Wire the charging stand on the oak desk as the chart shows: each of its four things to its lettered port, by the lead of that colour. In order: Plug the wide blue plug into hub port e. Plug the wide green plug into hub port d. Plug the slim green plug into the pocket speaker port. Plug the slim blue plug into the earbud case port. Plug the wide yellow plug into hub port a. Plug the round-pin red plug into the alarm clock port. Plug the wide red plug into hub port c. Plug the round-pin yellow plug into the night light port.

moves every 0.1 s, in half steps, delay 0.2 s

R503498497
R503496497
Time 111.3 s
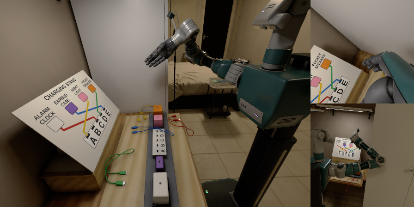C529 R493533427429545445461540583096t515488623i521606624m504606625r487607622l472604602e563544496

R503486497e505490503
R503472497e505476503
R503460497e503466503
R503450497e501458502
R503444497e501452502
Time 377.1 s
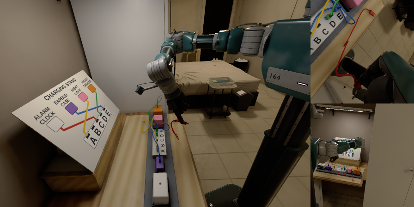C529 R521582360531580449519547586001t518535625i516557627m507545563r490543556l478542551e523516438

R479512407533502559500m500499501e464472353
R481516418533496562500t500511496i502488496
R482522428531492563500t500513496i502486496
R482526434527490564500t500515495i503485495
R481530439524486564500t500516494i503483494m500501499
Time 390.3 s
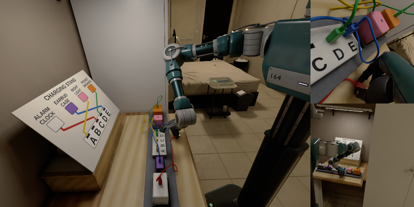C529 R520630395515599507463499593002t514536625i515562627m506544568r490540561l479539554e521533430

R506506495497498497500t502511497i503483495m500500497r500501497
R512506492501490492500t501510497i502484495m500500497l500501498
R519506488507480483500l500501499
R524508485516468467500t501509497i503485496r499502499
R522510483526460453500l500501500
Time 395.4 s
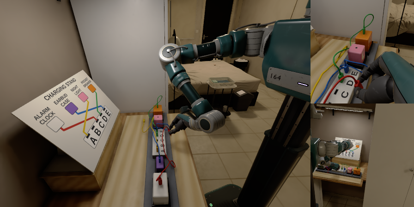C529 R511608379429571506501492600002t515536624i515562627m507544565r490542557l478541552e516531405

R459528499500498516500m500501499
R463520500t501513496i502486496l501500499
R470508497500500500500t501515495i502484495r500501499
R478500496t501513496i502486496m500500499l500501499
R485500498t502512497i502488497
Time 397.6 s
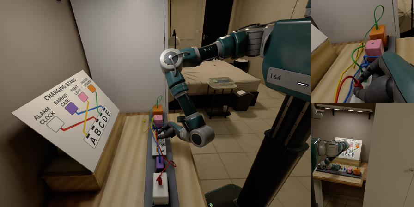C529 R497614378417556507504493600002t516536625i515562628m507545564r490543557l479541552e516535399

R503504500
R503506500
Rt501512496i502486496
Rt500513496i502484495m500500499r499500499l500501499
Rt500515495i502483495
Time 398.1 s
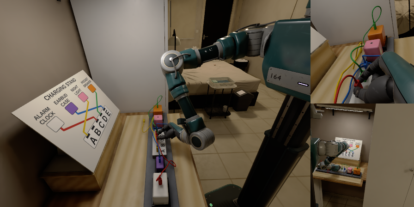C529 R497614379417555509506493600002t517537625i516562628m507545564r490543557l479541552e516536399

Rt500517494i502482494
Rt501522492i504477492
Rt503532485i507466485
R500502497t504539479i508459478
R500504497i508459478
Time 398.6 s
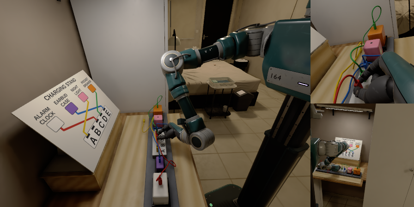C529 R497615379417555509506493600001t517537625i516562627m507545563r489543557l478542551e516536399

R502506499
R502510499i508458477
R502512499
R500512497
R500512497
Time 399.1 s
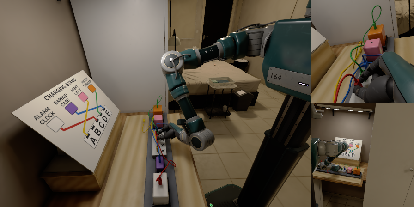C529 R497615379417555509506492600000t518538624i516562627m507545563r489543557l478542551e517537398

hold
hold
Rt499535480i508456476m500500499r500500499
Rt499533481
hold
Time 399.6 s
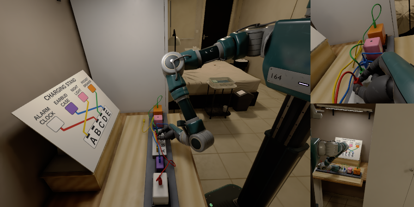C529 R497616378417555510506492600000t520541623i515564628m507545563r489543556l478542551e517537398

R503506497
R505508496i509453475
R503508495
R505510493t498532482
R503514495
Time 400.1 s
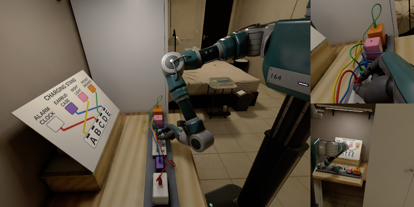C529 R497616378417555510506492599000t520543623i515565628m507545563r490543556l478542551e517537398

R503516495
R500516494t496530483i509451474
hold
R500514497t499529483i510450474
hold
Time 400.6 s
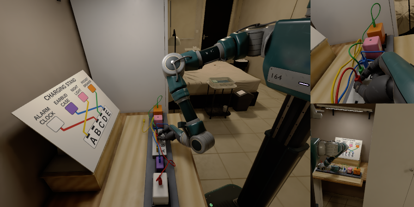C529 R497617378416554510506492599000t521545622i515568628m507545563r490543556l478542551e517538397

hold
R502508499t498522489i507460484
R501504502t498507497i502485497
R500502503t499499500i500501500
R500502503t499499500i500502500
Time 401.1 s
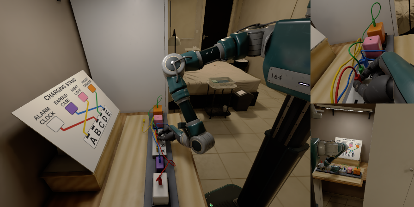C529 R497618378417554510506492599000t523545622i515567628m507545562r490543556l478542551e517538397

R498500504t499499500i500502500
R500494506t499499500i500502500
R501486504t498494500i500503499m500500502r500499501l500499501
R501478504t495489501i500501498r500497503l500500503
R498472501t493487502i500499498m500499507r500498506l501498505
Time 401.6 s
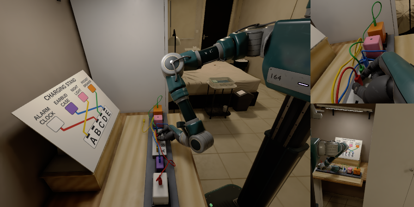C529 R497617378417555509506493600001t522541623i515569628m507545563r490543556l478542551e517537398

R499472498t495492502i500498498m499499504r500499504l500499503
R500482497t497497501i500497499m499499507r500500503l501498504
R503492497m499500505r500500502
Rm500500505l501499503
Rr500500502
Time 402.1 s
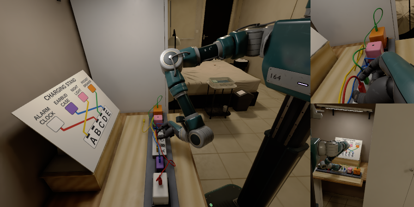C529 R496612379417555509506493600011t516529624i515566625m506543570r490540562l478539557e516534400

R502498499i500499501r500500502l500500502
R502496506r500500502
R502492511i500499500r500500502
R504494510
hold
hold
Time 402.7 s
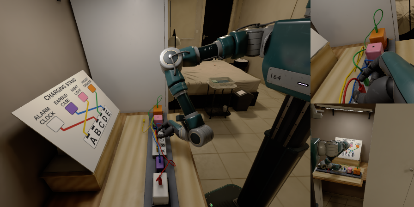C529 R496611380417555509506493600010t515529624i515565625m506543574r490540566l478539560e516533401

hold
Rt499505500i500496500
hold
Rt500505500i501496500
Rt500505500i500495500
Rt500505500i500496500
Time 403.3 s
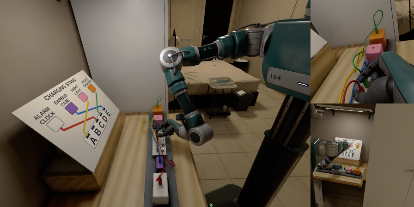C529 R497611381417555509506493600004t515533624i515561625m506543574r490540566l478539560e516533401

Rt500505500i500495500
Rt500505500i500495500
Rt500505500i501495500
Rt500500499i501494499
Rt500503499i500496499
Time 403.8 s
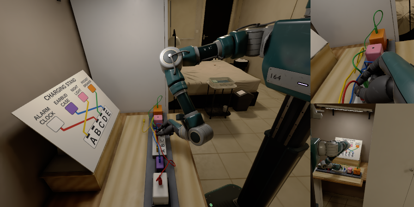C529 R497611381417555509506493600000t515539625i516556626m506543574r490540566l478539560e516533401

Rt501512496i502490496m500500499r500500499l501500499
Rt501517495i502486495m500500497r500500497l501500497
hold
Rm500500497r500500497l501500497
Rt502518493i503483493m500500497r500500497l501501497
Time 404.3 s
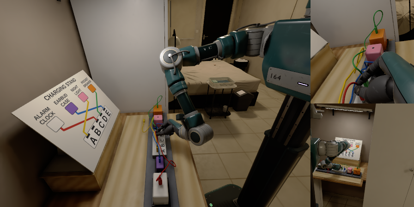C529 R497611381417555509506493600000t515540625i516554626m506544572r490540564l479539558e516533401

R503500497t501514495i502487495m500500497
R502500493t501510497i502491497m500500497r500501498l500501498
R504502489m500500499
R504502489m500500501r500501500l500500501
R502504490r500501501
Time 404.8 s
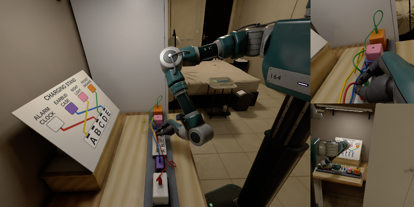C529 R497611380417555509506493600000t515540625i517554626m506544567r490540560l479540554e516533401

R502506493m500500502
R502510496r500500501
R502512499t500511496i501490496
R502512499t500512496i501488496
R502512499t500514495i501487495m500500499
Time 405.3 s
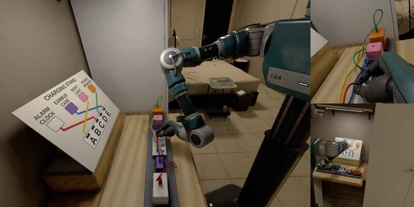C529 R497612379417555509506493600000t516540625i517554626m506544570r490541561l479540556e516534400

R502512499
R502516499t501516494i502485494r500500499l500500499
Rt501517494i503484494m500500499
Rt501518493i503482493m500500498r500501498
R503514500
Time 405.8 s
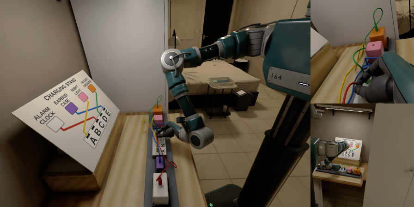C529 R496613379416554509506493600000t516541625i516555626m506544569r490541561l479540555e516535399

Rt501520493i504480492l500501499
Rt501521492i504479491m500501499r500500499
R503510500t501518493i503482492
R503506500t500506496i501492496m500500502r500500502l500500502
R503504500t500493499i500505499m500499505r500498504
R503502500t499488500i499509500m500500505r500499507l501498504
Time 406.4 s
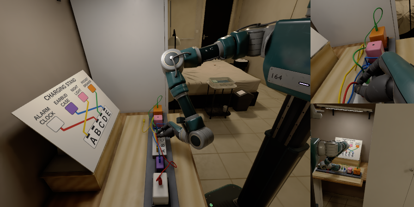C529 R496613379416554509506493600000t516541625i516555626m506545566r490542559l478541554e516534399

R507498499t498488501i499510500
R516490497t498490500i499507500m500500502r500500502l501499503
R527480495t500497500i500502500m500500502r500500501l500500502
R537470494t500501500
R533472495m500500501
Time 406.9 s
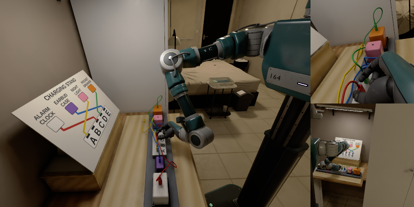C529 R498612379417555509506493600012t515528624i515565625m506544572r490540566l479539559e516534400

R518484500
R506496500
R502500499
hold
hold
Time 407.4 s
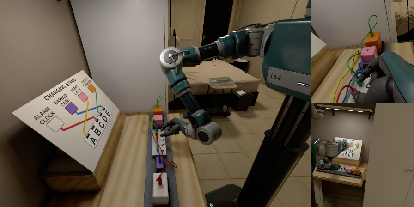C529 R503608378417555509506493600010t515529624i515565626m506544574r490540566l479539560e516533400

hold
R504500499e499496493
hold
hold
hold
R516476500498502494500t500499500e497478505
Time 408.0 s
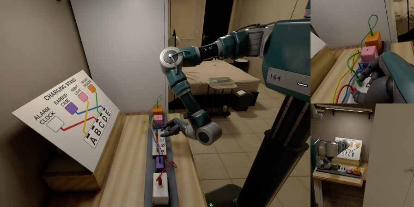C529 R503608378417555509506493600010t515529624i515565626m506544574r490540566l479539560e516532399

R528458499492506485500e493458517
R540476497482514468500e495462537
R546514492472524450500
R549534483464530441500
R551536474460534439500
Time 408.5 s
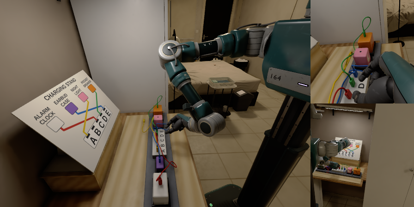C529 R510605378431572509515502599011t515529624i515565626m506544574r490540566l479539560e515526405

R552528462456536440500
R550518454454538442500
R542506445451540444500
R534498438449544449500
R521486433449548454500
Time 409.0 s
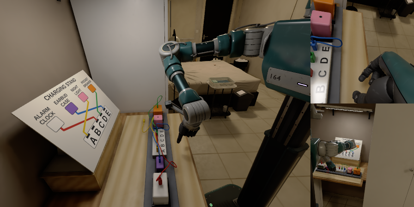C529 R524612367475596490551522583011t515528624i515565626m506544574r490540566l479539560e518530421

R509476431449550457500
R492468433449552460500
R479464436449554463500
R463460442451558466500e525518547
R449458449452562470500
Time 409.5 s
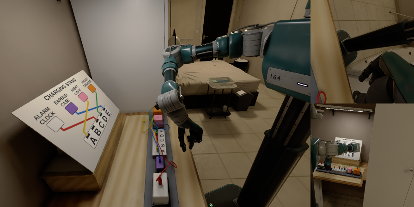C529 R525606349497588453588525541011t515528624i515565626m506544574r490540566l479539560e523535434

R435460459455564473500
R427464471456566475500
R416466483458570476500
R411470496462572478500
R406478511466574479500
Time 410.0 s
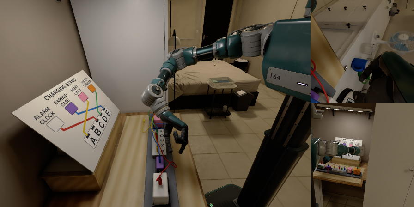C529 R508595339482566427598506481011t515528624i515565626m506544574r490540566l479539560e530540444

R404484524467574481500
R403492538471576483500
R403498551474578483500
R410504564477578480500
R416510574480578480500
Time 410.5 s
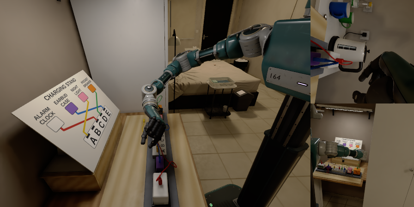C529 R482590346446553435566478428011t515528624i515565626m506544574r490540566l479539560e540546454

R422516584484580479500
R430520593489580478500
R441524603490580477500
R452528609493580474500
R463534615496580471500
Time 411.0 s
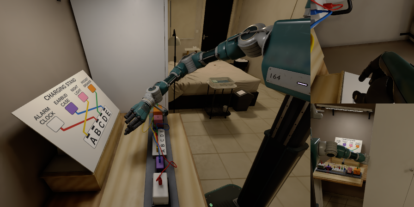C529 R462593369424559473501460409011t515528624i515565626m506544574r490540566l479539560e551551462

R473532617498578470500
R487536618501576467500
R497536620502576466500
R509538620504576462500
R521538618504574459500
